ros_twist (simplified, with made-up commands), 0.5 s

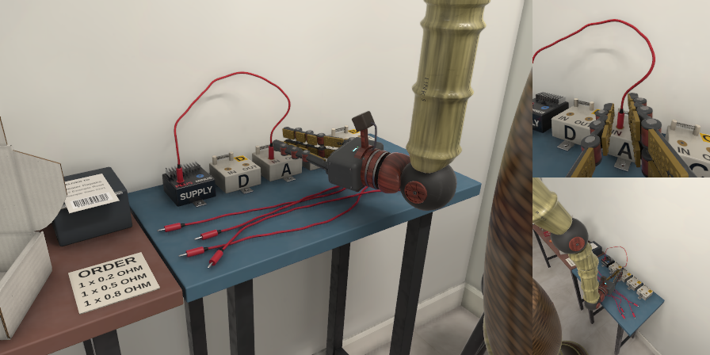R 630 -74 841, 99 10 -3, 11 -98 14, 19. Camera 29 509 1179, 67 -59 -44, -66 -75 -1

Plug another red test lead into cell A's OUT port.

twist: {linear: {x: -0.045, y: 0.053, z: 0.079}, angular: {x: -1.32, y: 0.21, z: 0.56}}
gripper: {position: 0.019}
